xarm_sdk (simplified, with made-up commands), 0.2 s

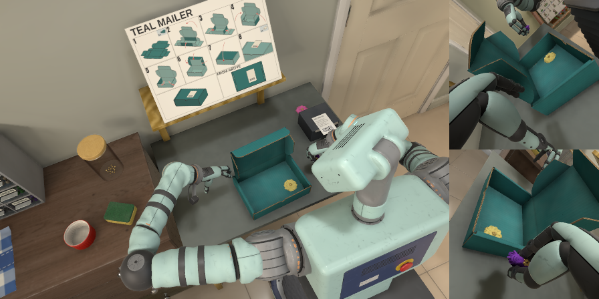R 369 -73 871, 1 0 -100, 44 90 0, 1, tips 13 24 104, 18 37 104, 5 37 105. L 415 273 899, 2 -8 -100, -21 97 -9, 81, tips 13 10 103, 18 -88 104, 3 -89 106. Base. Camera -97 319 1876, 54 -10 -84, -36 -93 -12
right.set_servo_cartesian([368.9, -73.1, 870.8, 180.0, 0.3, 153.7])
right.set_gripper_position(11)
right.move_thumb(13.2, 23.6, 104.0)
right.move_index(18.2, 37.1, 103.8)
right.move_middle(5.3, 37.5, 104.8)
left.set_servo_cartesian([415.0, 273.5, 898.5, -175.1, -0.1, -167.8])
left.set_gripper_position(850)
left.move_thumb(12.9, 10.2, 103.4)
left.move_index(18.0, -88.5, 104.5)
left.move_middle(3.1, -89.3, 105.5)
base.move(0.0, 0.0, 0.0)

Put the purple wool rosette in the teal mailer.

right.set_servo_cartesian([364.1, -27.3, 870.0, 179.8, 0.1, 156.2])
right.set_gripper_position(0)
right.move_thumb(15.1, 44.2, 97.0)
right.move_index(15.1, 25.0, 98.1)
right.move_middle(4.2, 31.5, 101.1)
left.set_servo_cartesian([415.2, 273.6, 898.4, -175.1, -0.2, -167.8])
left.move_thumb(13.2, 9.6, 103.4)
left.move_index(18.2, -88.8, 104.0)
left.move_middle(3.2, -89.3, 105.6)
base.move(-0.1, 0.1, 0.0)
